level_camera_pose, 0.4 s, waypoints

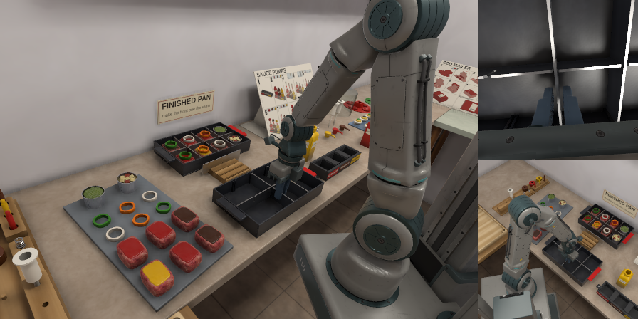R 190 537 690, 0 100 0, 72 0 69, 12. Base. Camera 578, 6 53 85, 99 -12 0
R548634422500600500572500569012 B500500500

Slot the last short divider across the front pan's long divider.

R548628423500600500572500569012
